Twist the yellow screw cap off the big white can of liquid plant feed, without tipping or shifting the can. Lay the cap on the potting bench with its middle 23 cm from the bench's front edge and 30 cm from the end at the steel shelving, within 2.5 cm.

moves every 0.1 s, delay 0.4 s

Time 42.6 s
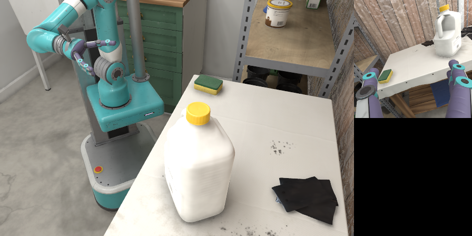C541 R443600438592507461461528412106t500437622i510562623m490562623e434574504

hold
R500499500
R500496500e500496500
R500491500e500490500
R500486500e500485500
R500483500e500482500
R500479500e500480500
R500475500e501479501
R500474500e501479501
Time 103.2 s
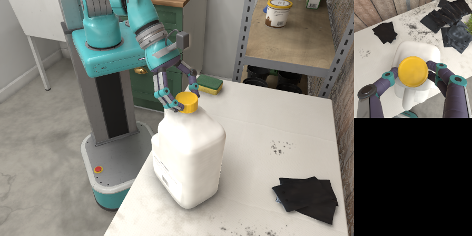C541 R504583363547577457432500426041t500472622i510527623m490527623e452530447

Rt500497500i500503500m500503500
Rt500496500i500504500m500504500
Rt500493500i500508500m500508500
hold
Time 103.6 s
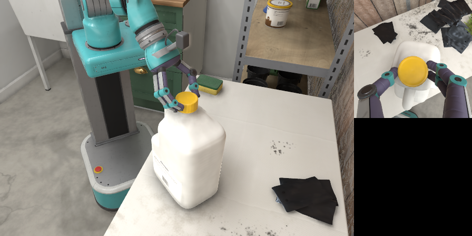C541 R504583363547577457432500426043t500470623i510528624m490528623e452530447

hold
Rt500499500
hold
R499498501
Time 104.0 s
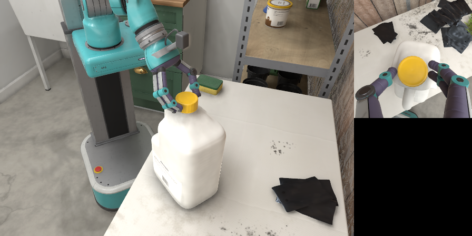C541 R504583363547577457432500426052t500466622i510532624m490532623e452530447

R497495503
R493490506
R490485508
R488481511
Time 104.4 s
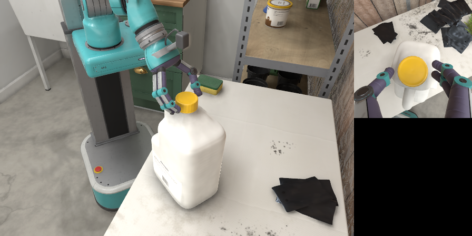C541 R504583363547577457433500426060t500462622i510537624m490537623e452530448

R489481511
R493487508
R497495503
hold
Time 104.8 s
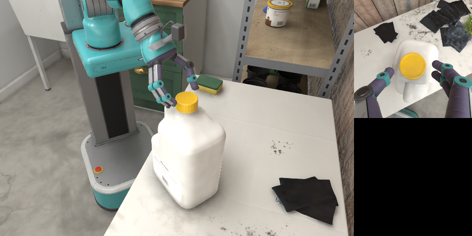C541 R502579365548577457432500426060t500462622i510537624m490537623e450526450

hold
hold
hold
hold
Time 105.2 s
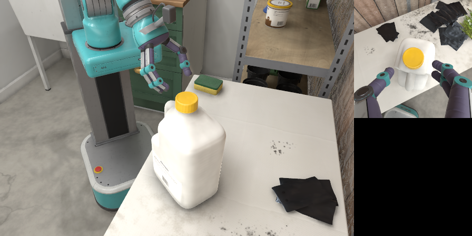C541 R499574368548577457433500426060t500462622i510537624m490537623e448522454

hold
R493499514498497498500t500504500i500497500m500496500
R485499529496495496500t500505500i500496500m500495500
R478500542495495494500
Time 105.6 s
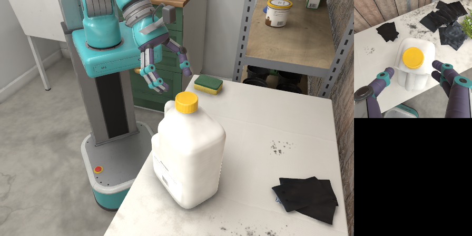C541 R499574368547577457433500426060t500462622i510537624m490537623e448522454

R478505547495494494500t500505500i500495500m500495500
R481520543495494493500t500505500i500495500m500495500
R486536535495495493500t500505500i500495500m500495500
R491549522496497493500t500505500i500494500m500495500
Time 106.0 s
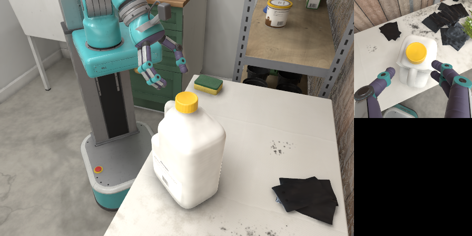C541 R496574374551574456435500424055t500465622i510535624m490534623e445518459

R497555513496498493500t500505500i500494500m500495500
R500556506495499493500t500505500i500494500m500495500
R500556504494501493500t500506500i500494500m500494500
R500557503494503493500t500506500i500494500m500494500
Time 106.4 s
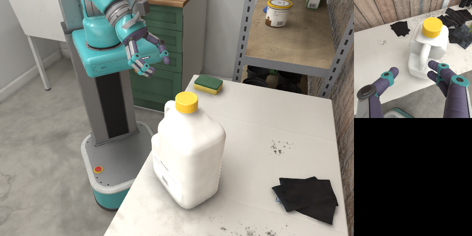C541 R488581391561565455441500419045t500470623i510530624m490529623e438510471

R501557503494505493500t500506500i500493500m500494500
R503557503494506493500t500506500i500493500m500494500
R505554502493507494500t500506500i500493500m500494500
R508545499494507495500t500506500i500493500m500494500
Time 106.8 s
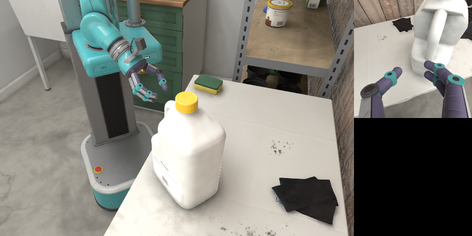C541 R488607395569554451441501419031t500477623i510522624m490523623e442521453

R511533495495506496500t500506500i500493500m500494500
R513520494497504497500t500506499i500493499m500494499
R511510494498503498500t500506499i500493499m500494499
R507503496t500505500i500493500m500494500
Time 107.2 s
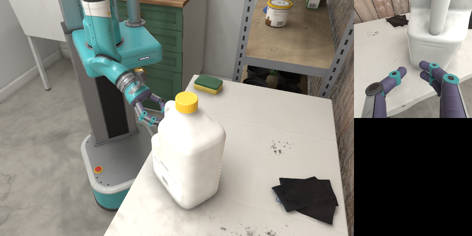C541 R489627396569544442435501424018t500483623i510516624m490517624e447537440

Rt500504500i500495500
Rt500504500m500495500
Rt500503499i500497499m500497499
Rt500511494i500490495m500491495
